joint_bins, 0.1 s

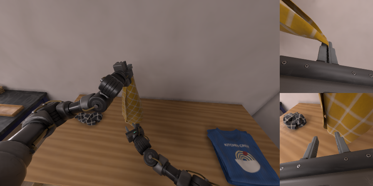R joints 20 -2 -64 74 18 -24 18, 548 133 948, 76 53 -39, 58 -81 3, 43. L joints 60 30 -68 121 36 -74 137, 653 127 1371, 98 -15 -9, 12 23 97, 2. Torso joints 945. Base. Head 7 41. Camera 134 9 1649, 75 9 -66, 12 -99 0

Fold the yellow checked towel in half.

132 124 126 119 128 133 132 94 128 128 129 128 127 128 128 2 127 128 128 128 128 128
